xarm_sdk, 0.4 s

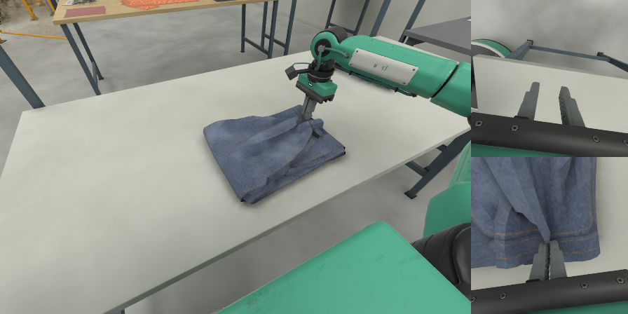R 543 -489 845, 0 5 -100, 100 1 0, 4. L 448 370 935, 5 0 -100, 100 1 5, 30. Base. Head -26 46. Camera 126 -35 1242, 63 -30 -72, -43 -90 0
right.set_servo_cartesian([543.2, -488.6, 845.2, -180.0, -2.7, 90.5])
right.set_gripper_position(27)
left.set_servo_cartesian([447.7, 369.6, 934.9, 177.2, -0.2, 90.5])
left.set_gripper_position(231)
base.move(0.0, 0.0, 0.0)
head.move(-25.8, 45.8)

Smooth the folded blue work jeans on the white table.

right.set_servo_cartesian([542.3, -488.4, 837.9, -180.2, -0.7, 90.8])
right.set_gripper_position(18)
left.set_servo_cartesian([447.6, 369.4, 935.0, 177.2, -0.2, 90.5])
base.move(0.1, 0.1, 0.0)
